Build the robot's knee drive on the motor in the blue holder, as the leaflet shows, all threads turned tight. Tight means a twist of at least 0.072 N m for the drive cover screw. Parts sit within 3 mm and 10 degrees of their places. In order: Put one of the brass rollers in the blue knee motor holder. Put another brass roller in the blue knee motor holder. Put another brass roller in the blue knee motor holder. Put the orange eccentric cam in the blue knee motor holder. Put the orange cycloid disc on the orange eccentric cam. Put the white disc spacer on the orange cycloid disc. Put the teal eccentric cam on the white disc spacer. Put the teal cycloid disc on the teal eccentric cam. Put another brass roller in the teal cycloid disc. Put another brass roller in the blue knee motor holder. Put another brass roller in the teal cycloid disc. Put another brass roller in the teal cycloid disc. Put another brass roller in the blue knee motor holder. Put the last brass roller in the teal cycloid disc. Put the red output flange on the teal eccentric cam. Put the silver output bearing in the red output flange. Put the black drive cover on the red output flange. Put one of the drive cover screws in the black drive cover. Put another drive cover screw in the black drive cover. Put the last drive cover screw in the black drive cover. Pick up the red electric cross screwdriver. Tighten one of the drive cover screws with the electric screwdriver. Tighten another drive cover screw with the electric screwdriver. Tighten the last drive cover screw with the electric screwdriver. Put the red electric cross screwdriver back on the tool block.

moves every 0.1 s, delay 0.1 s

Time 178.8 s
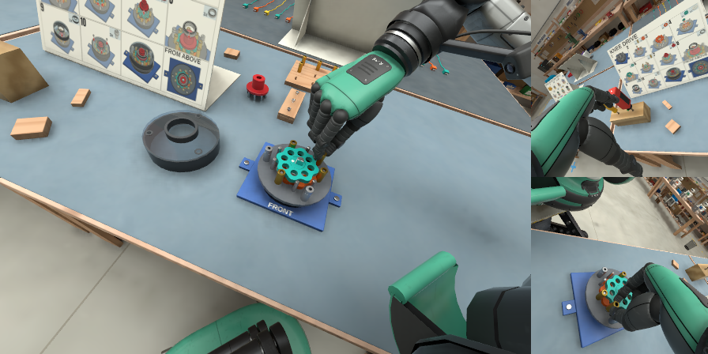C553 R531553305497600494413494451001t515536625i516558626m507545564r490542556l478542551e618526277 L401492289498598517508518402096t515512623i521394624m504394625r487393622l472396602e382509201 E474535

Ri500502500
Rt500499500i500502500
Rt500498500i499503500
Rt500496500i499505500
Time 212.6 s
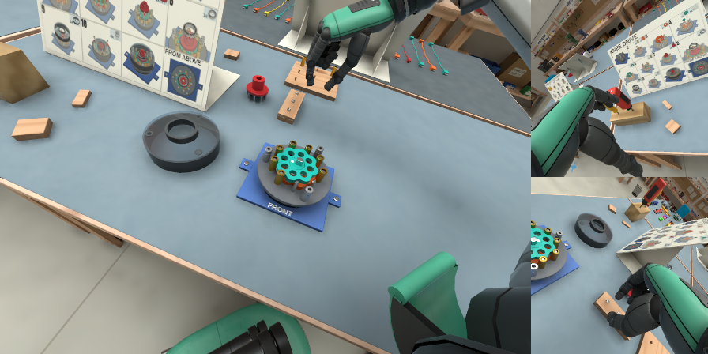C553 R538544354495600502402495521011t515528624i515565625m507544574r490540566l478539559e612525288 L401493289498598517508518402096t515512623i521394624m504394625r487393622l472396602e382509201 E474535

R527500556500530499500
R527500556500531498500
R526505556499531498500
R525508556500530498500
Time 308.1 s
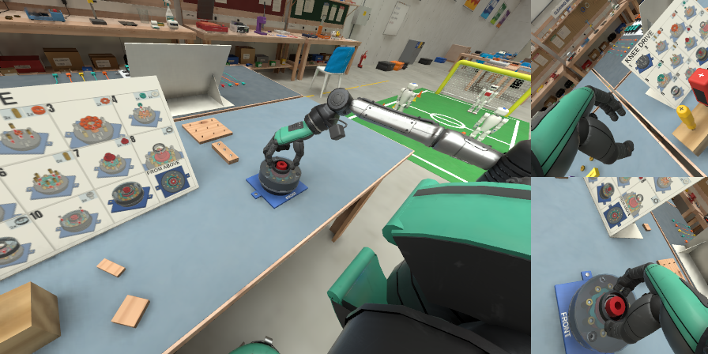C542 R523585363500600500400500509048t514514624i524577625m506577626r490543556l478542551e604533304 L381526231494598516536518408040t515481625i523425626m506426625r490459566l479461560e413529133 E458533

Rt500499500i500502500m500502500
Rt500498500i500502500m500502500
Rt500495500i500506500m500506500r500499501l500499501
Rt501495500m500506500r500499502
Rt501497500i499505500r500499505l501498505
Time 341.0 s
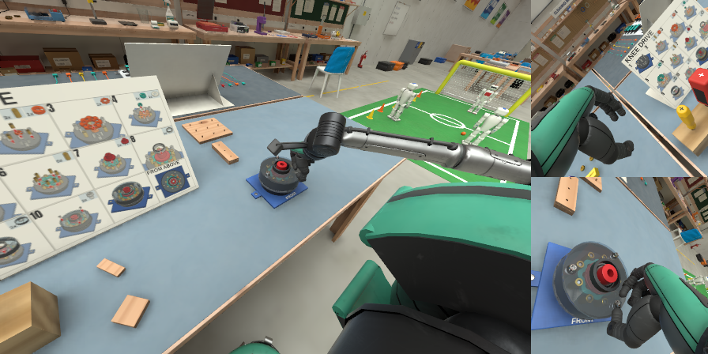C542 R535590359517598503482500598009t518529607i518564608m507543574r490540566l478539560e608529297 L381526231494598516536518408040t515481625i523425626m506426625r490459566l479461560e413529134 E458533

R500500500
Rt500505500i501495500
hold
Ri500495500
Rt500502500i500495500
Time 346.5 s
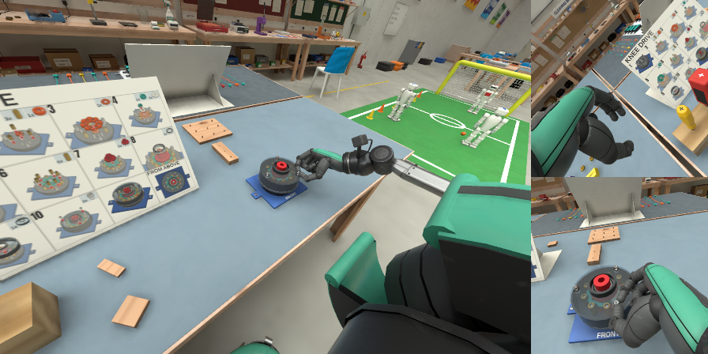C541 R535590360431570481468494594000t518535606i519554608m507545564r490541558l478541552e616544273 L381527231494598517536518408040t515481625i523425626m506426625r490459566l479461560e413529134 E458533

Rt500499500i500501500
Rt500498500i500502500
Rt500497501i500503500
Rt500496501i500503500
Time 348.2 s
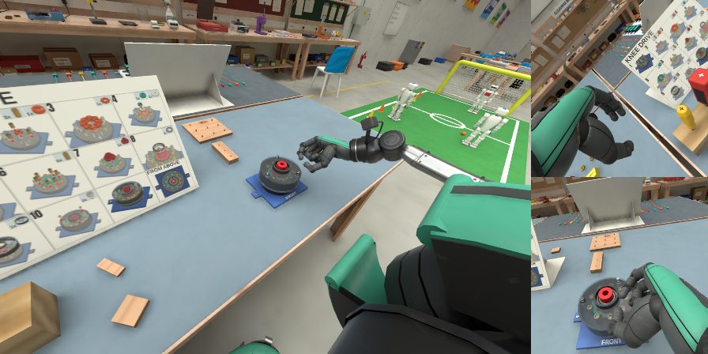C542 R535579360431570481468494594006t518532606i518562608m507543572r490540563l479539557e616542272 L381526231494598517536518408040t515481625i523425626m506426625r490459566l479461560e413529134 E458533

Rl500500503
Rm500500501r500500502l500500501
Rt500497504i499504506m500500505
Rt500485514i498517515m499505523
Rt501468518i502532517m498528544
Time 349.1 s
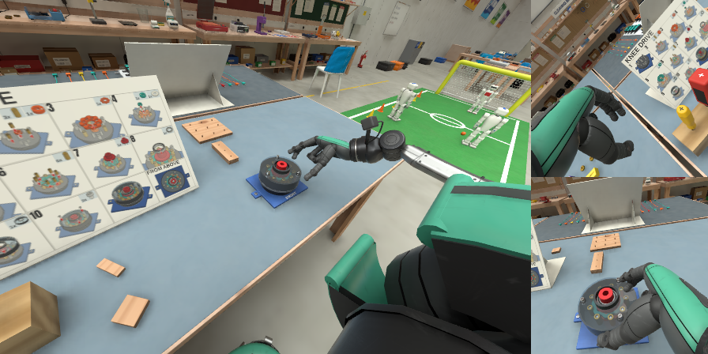C542 R535579360431570481468494594095t516492624i522604625m506598626r490540566l479539559e616542272 L381526231494598517536518408040t515481625i523425626m506426625r490459566l479461560e413529134 E458533

hold
hold
hold
E502500
E518499
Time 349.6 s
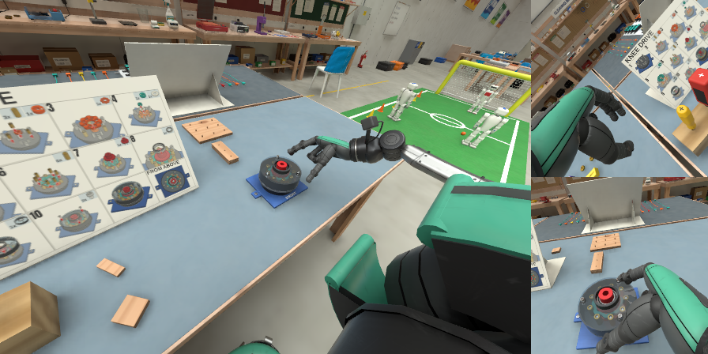C542 R536579359431570482468494595096t515488623i524602626m507606626r490540566l479539559e616542271 L381526232494598517535518408040t515481625i523425626m506426625r490459566l479461560e412529134 E459533

E545496
E579493
E610491
E633489
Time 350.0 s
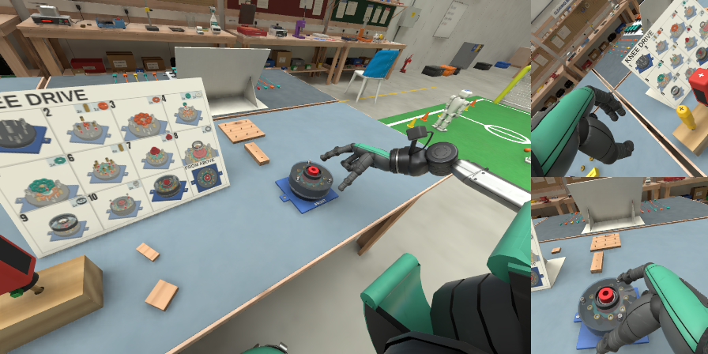C542 R578579339429570506502494600096t515488623i524602626m507606626r490540566l479539559e624542229 L389526271500598518502518402040t515481625i523425626m506426625r490459566l479461560e385529168 E478532

E646488
E648488
E637489
E616491
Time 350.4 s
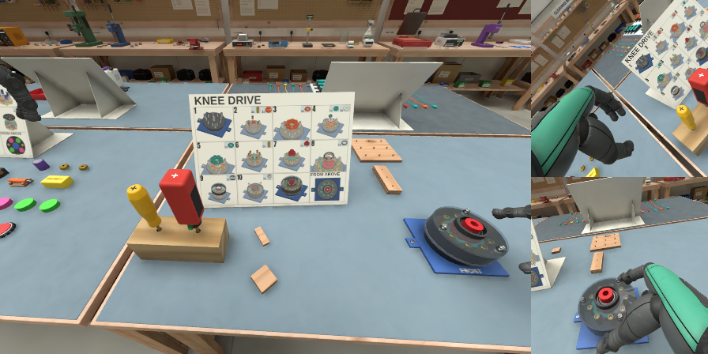C540 R624580282442570542553494584096t515488623i524602626m507606626r490540566l479539559e606542164 L427527321509598515451518415040t515481625i523425626m506426625r490459566l479461560e371530235 E510529

E585493
hold
hold
hold
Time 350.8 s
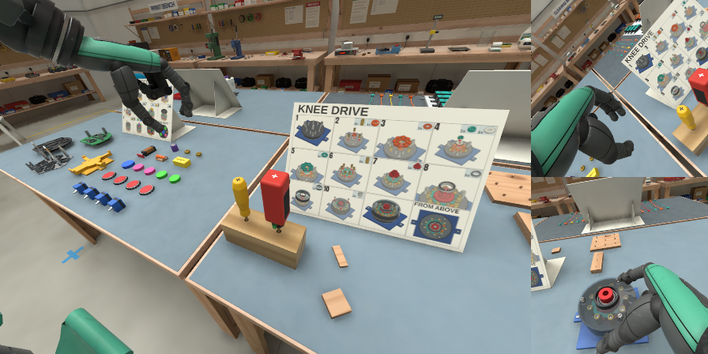C538 R634581245456570556575494566096t515488623i524602626m507606626r490540566l479539559e584543136 L456527337513598512429518432040t515481625i523425626m506426625r490459566l479461560e378530271 E527528

hold
hold
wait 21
R492496506499498499500t500508502i500499500m500496500 L489500501
R482491513498495497500t500514502i500493500m500491500 L475499503
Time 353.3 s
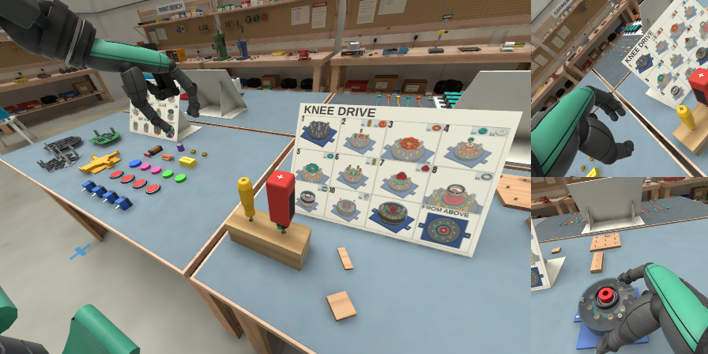C538 R633580244457570556575494566096t515488623i524602626m507606626r490540566l479539559e583543136 L457527338513598512428518432040t515481625i523425626m506426625r490459566l479461560e378531271 E527528

R469485521496491495500t500515501i500492499m500489499 L461499505
R460480527495488494500t500511500m500489500 L454500506
R454478532495487493500t500508499i500493499m500488500e517489511 L460500505
R451477535494486493500t500504500m500495500e523491516 L473500503
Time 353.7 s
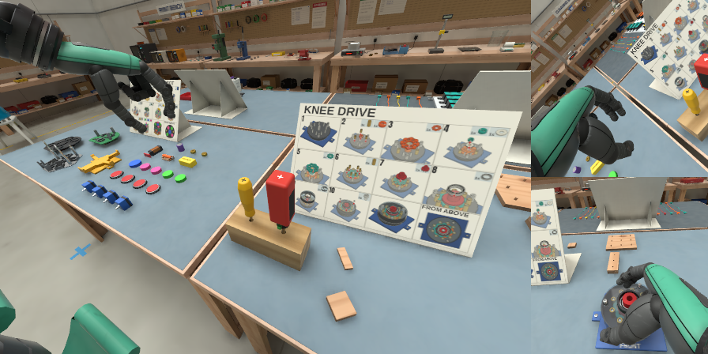C538 R619574254455577545564492576073t515505625i523592625m507593625r490540566l479539559e588537139 L440527340513598512429518432040t515481625i523425626m506426625r490459566l479461560e376532262 E527528

R451476536494486493500t500503500i500494500m500495500e529491523 L487500502
R450477535494485493500t500504500i500499500m500499500e533493529 L496500501
R450476535495485493500t500508500i500498501m500497500r500500498l501501498e536495538
R449476535495486493500t499500500i500499500m500499500r499500500l501500500
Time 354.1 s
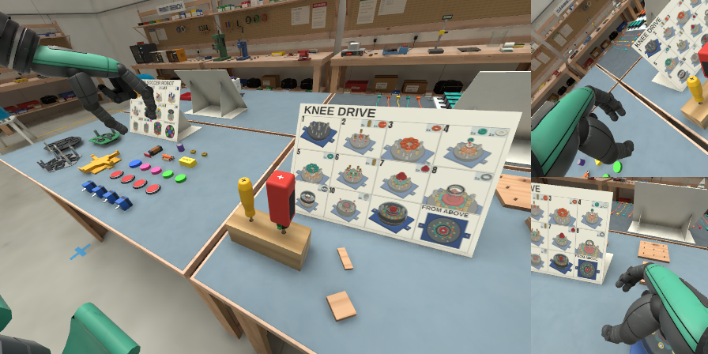C538 R597564268456585528545494589062t515510624i523587625m506587626r490540566l479539559e602534151 L435528341513598512428518432040t515481625i523425626m506426625r490459566l479461560e375532260 E527528

R448479534495489493500t500497500m500498500
R447482534496493492500m500499500r500500501l500500501
R445485533497496492500
R443487532497497492500e521489578
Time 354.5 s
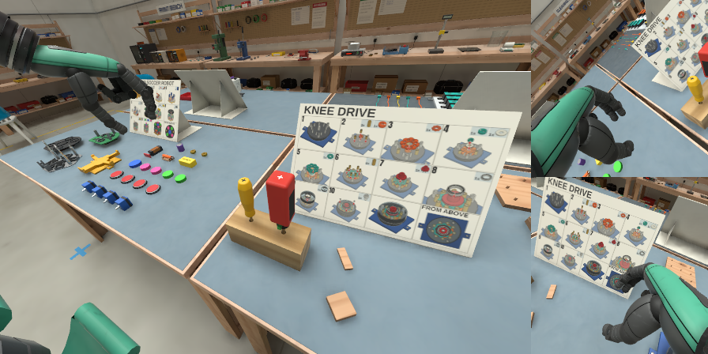C538 R572555284465592514530497595062t515508625i523585625m506585625r490540566l479539559e617532178 L435527341513598512429518432040t515481625i523425626m506426625r490459566l479461560e375532260 E527528

R442488532497497492500e511483584
R442489531497498492500
R441491530498498492500
R440492530498497492500
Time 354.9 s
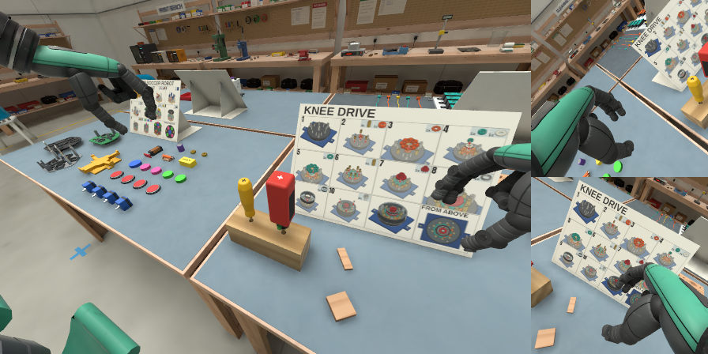C538 R547551297476597508527498596062t515508624i523585625m506585625r490540566l479539559e617524216 L435528341513598512429517432040t515481625i523425626m506426625r490459566l479461560e375532260 E527528

R440492529498496492500e464474575
R440492528497498492500e456472567
R440489526497504492500e444471563
R440487524497510492500e432469555
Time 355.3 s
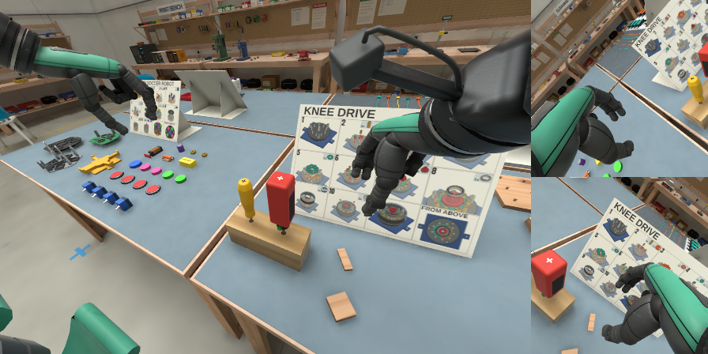C538 R522547310488599503526500596062t515508624i523585625m506585625r490540566l479539559e598512246 L435528341513598512428517432040t515481625i523425626m506426625r490459566l479461560e375532260 E527528

R443484521497514492500
R450487516497515492500
R466496510498511495500
R483504505500506498500
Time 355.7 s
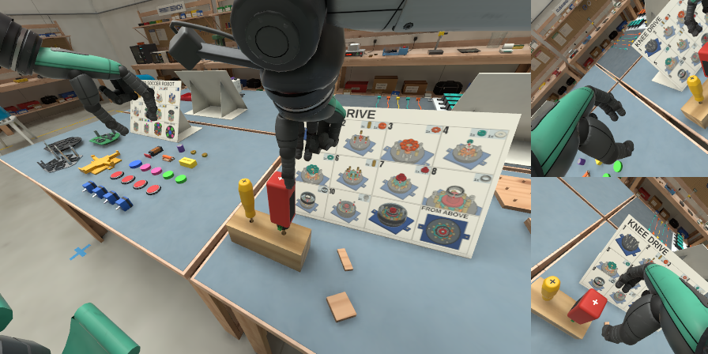C538 R503543317500600500545501589062t515508624i523585625m506585625r490540566l479539559e570503261 L435528341513598512429518432040t515481625i523425626m506426625r490459566l479461560e376532260 E527528

hold
R500501500
R500500500500500500500
hold
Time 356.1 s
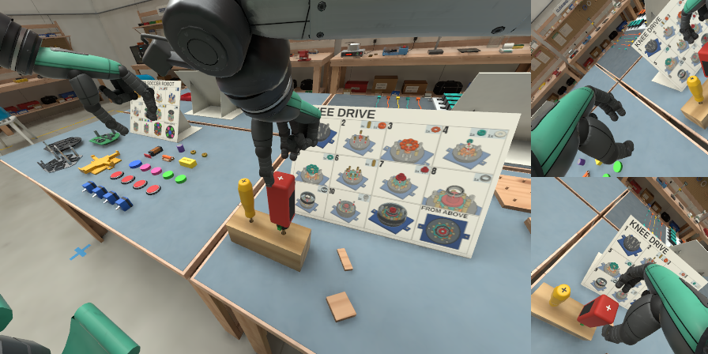C538 R501544318500600500547500588062t515508624i523585625m506585625r490540566l479539559e568503262 L435528341513598512428518432040t515481625i523425626m506426625r490459566l479461560e375532260 E527528

hold
R500503500
R500507500
R499514500
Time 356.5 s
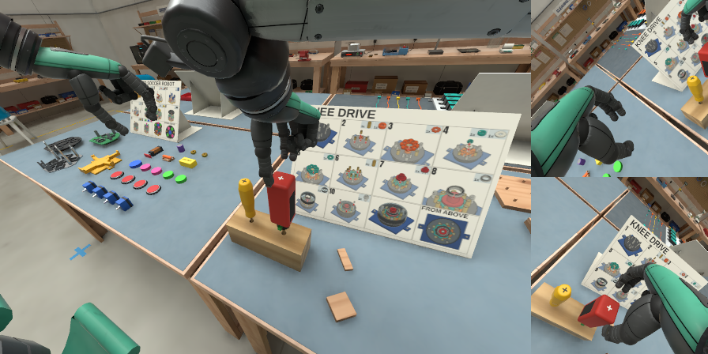C538 R501546318500600500547500588062t515508624i523585625m506585625r490540566l479539559e568504262 L435528341513598512429518432040t515481625i523425626m506426625r490459566l479461560e375532260 E527528

R499520500
R500522499e502506502
R500522500
R500519500
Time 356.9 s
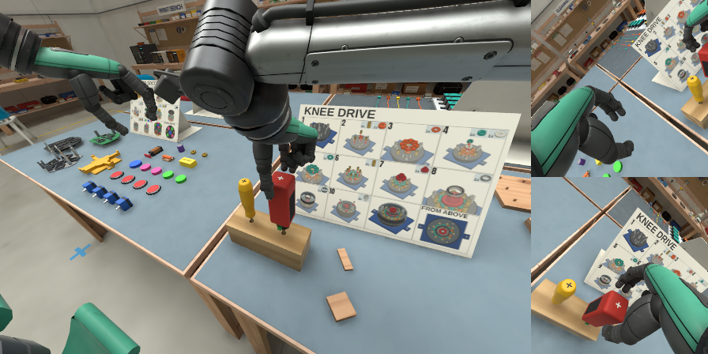C538 R501554318500600500547500588062t515508624i523585625m506585625r490540566l479539559e568507263 L435528341513598512429518432040t515481625i523425626m506426625r490459566l479461560e375532260 E527528

R500516500
R500509500
hold
hold
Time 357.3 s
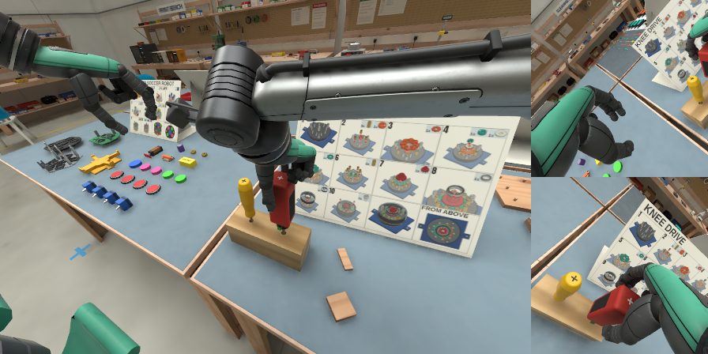C538 R501559318500600500547500588062t515508624i523585625m506585625r490540566l479539559e569509264 L435528341513598512429518432040t515481625i523425626m506426625r490459566l479461560e375532260 E527528

Rt500503500i500497500m500497500
Rt500505500i500495500m500495500
Ri500495500m500495500
Rt500504500i500495500m500495500
Rt500504500i500495500m500495500
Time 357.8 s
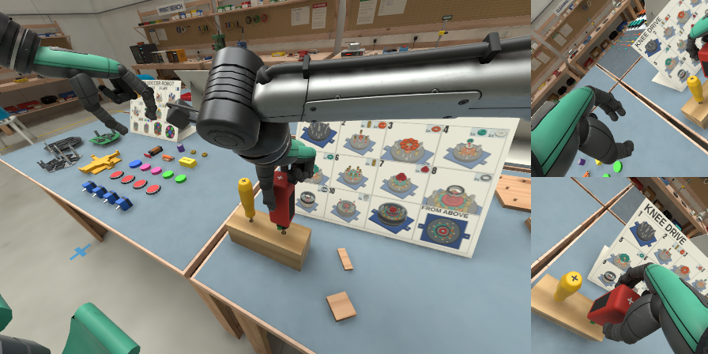C538 R501559318500600500547500588053t515512625i523580625m506581626r490540566l479539559e569509264 L435528341513598512429518432040t515481625i523425626m506426625r490459566l479461560e375532260 E527528

Rt500504500i500495500m500495500
Rt500504500i500495500m500495500
Rt500504500i500495500m500495500
Rt500504500i500495500m500495500
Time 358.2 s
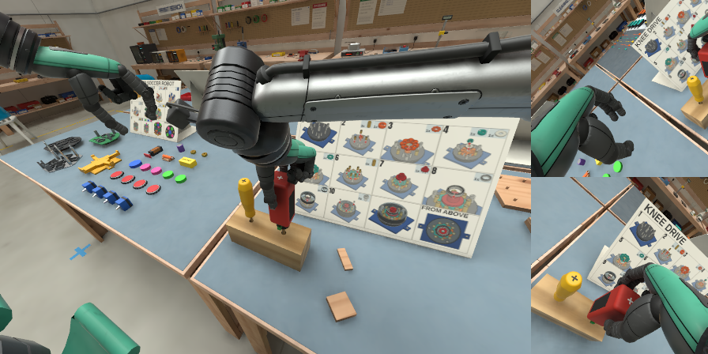C538 R501559318500600500547500588042t515517625i523574625m506574626r490540566l479539559e569509264 L435528341513598512429518432040t515481625i523425626m506426625r490459566l479461560e375532260 E527528

Rt500504500i500496500m500494500
Rt500507499m500497499
Rt501523495i499491498m500490496r500500498l500500498
Rt503537488i499484495m499484493r500500497
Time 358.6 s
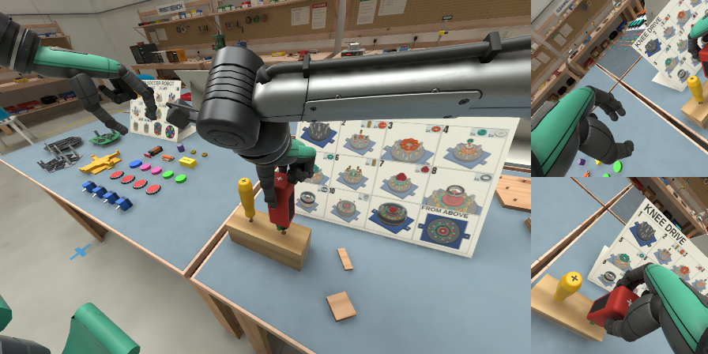C538 R501559318500600500547500588037t515519625i523571625m507571625r490540565l479539559e569509264 L435528341513598512429518432040t515481625i523425626m506426625r490459566l479461560e375532260 E527528

Rt504541485i498481494m499481492l501500497
Rt504541485i498479494m499479492r500500497
Rr500500497l501501498
Rl500500498
Rr500500497l500500498
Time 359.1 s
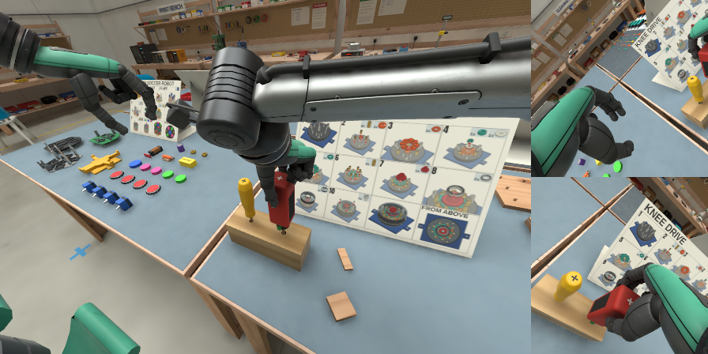C538 R501559318500600500547500588035t515520624i524571625m507571625r490540561l479540555e569509264 L435528341513598512429518432040t515481625i523425626m506426625r490459566l479461560e375532260 E527528

hold
Rt504541484r500501497l500501498
hold
R500499499
Rr499501498l500501498
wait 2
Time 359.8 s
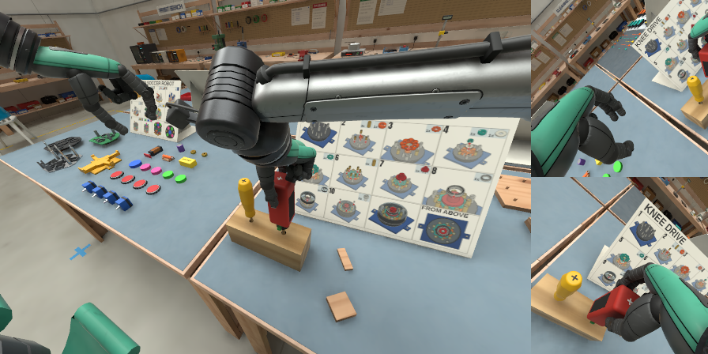C538 R501559318500600500547500588035t515520624i524571625m507571625r490542556l478541551e569509264 L435528341513598512429518432040t515481625i523425626m506426625r490459566l479461560e375532260 E527528

Rr500502499 E494500
E475501
E446502
E413503
E384504
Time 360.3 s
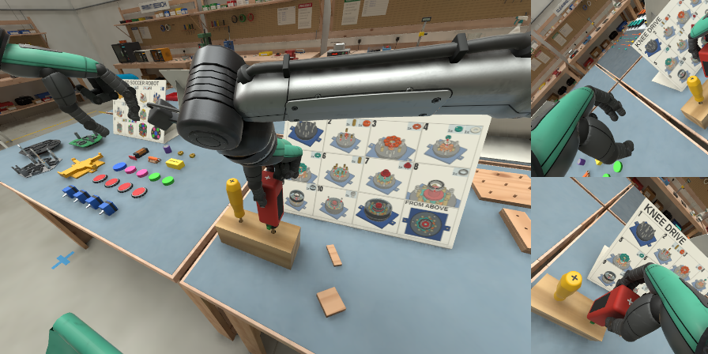C539 R489559317500600500535500594035t515520624i524571625m507571625r490543556l478541551e563508273 L420527331511598514438518424040t515481625i523425626m506426625r490459566l479461560e372532244 E520528

E362505
E349506
E346506
E354506
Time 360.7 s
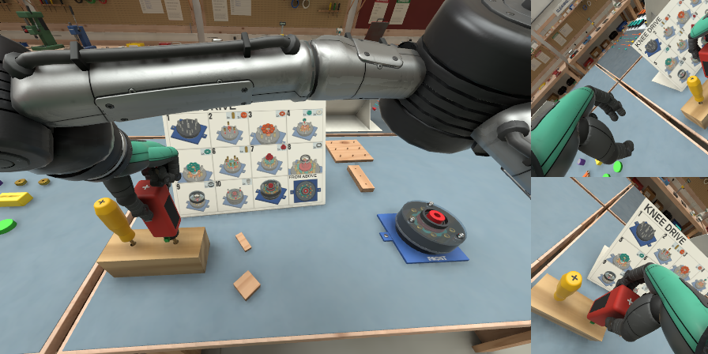C540 R442559297500600500478500597035t515520624i524571625m507571625r490543556l478541551e528508301 L377527272502598517490518402040t515481625i523425626m506426625r490459566l479461560e384531172 E486529

E371505
E397504
E430503
hold
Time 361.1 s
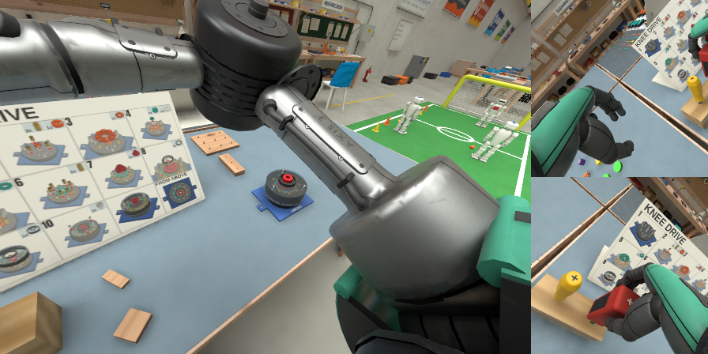C538 R414559256500600500429500570035t515520624i524571625m507571625r490543556l478541551e485509305 L373528199492598516544518412040t515481625i523425626m506426625r490459566l479461560e433532119 E453530

hold
hold
hold
hold
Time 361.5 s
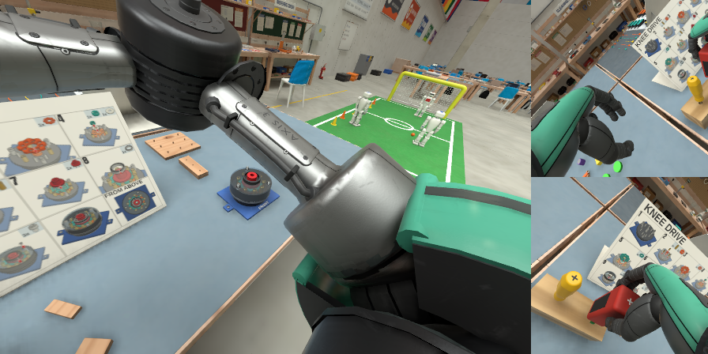C537 R412560251500600500425500566035t515520624i524571625m507571625r490543556l478541551e480509304 L375528192491598515549518415040t515481625i523425626m506426625r490459566l479461560e439532116 E450531

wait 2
R501488500
R501477500t505540484l500501500
R501468500
R501463500e505483494
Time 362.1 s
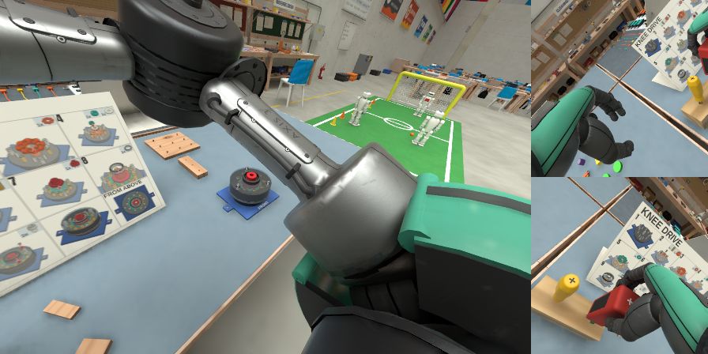C537 R412554251500600500425500566035t516520624i524571625m507571625r490543556l478542551e481506304 L375528192491598515549518415040t515481625i523425626m506426625r490459566l479461560e439532115 E450531

R500462499e510474492
R502465502e512475494
R512477517500499500500e518486513
R523491533500498500500e526498533
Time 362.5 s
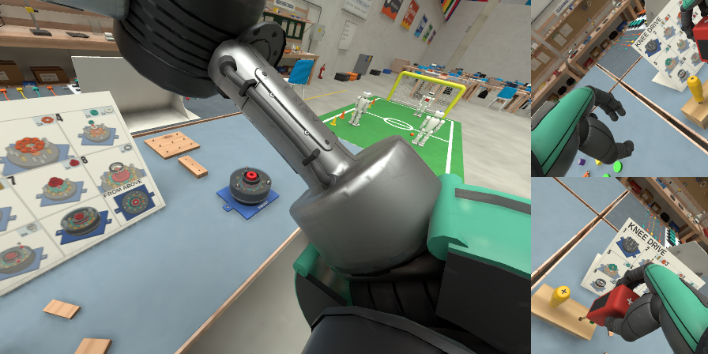C537 R414538254500600500424500566035t517521624i524571625m507571625r490543556l478542551e487497304 L375528192491598515549518415040t515481625i523425626m506426625r490459566l479461560e439532116 E450531

R530498545500498500500e534504543
R533499550500498500500e540508544
R534498551500497500500e546509542
R535498551500497499500
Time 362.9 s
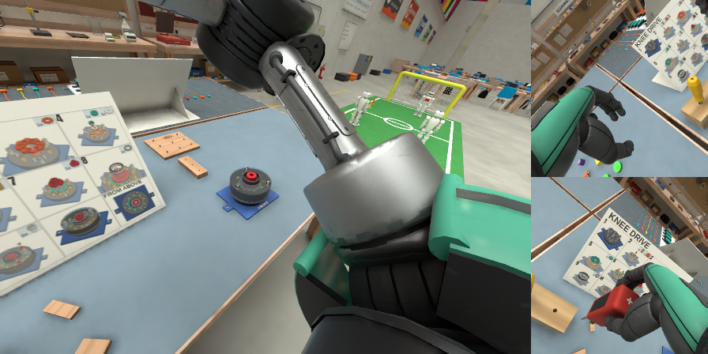C537 R426538271499600500422500563035t517521624i524571625m507571625r490543556l478542551e504500322 L375528192491598515549518415040t515481625i523425626m506426625r490459566l479461560e439532115 E450531

R535497550500497499500
R535499551
R535499551501498500500e556517521
R534498551501497499500e557518516
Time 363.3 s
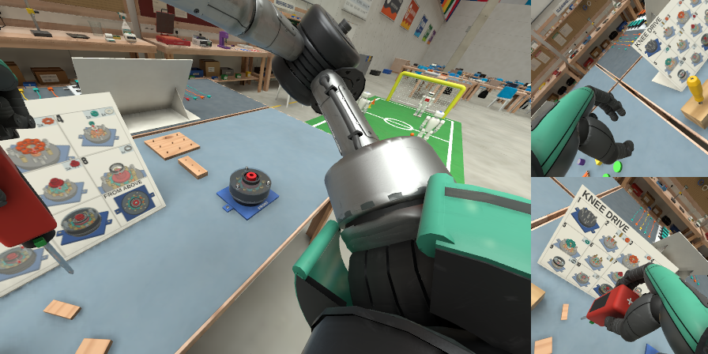C537 R441538293500600499420500560035t517521624i524571625m507571625r490543556l478542551e527508335 L375528192491598515549518415040t515481625i523425626m506426625r490459566l479461560e439532116 E450531

R534498550500497499500e556524512
R535498550500497499500
R535499550
R535497550500498500500
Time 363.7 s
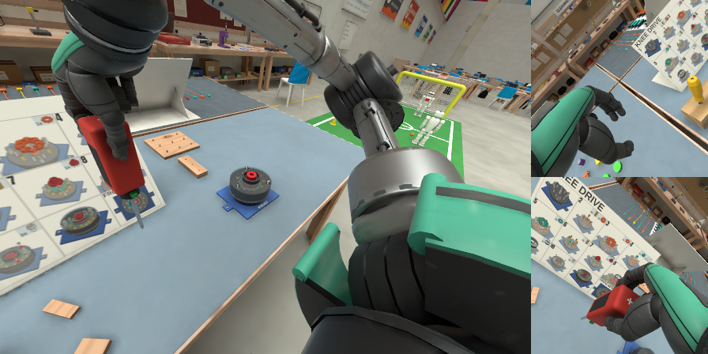C537 R458537318500600500417500556035t517521624i524571625m507571625r490543556l478542551e552518338 L375527192491598515549518415040t515481625i523425626m506426625r490459566l479461560e439532115 E450531

R535498550500497500500
R534498550501497500500
R534499549501497499500
R534498549500497499500
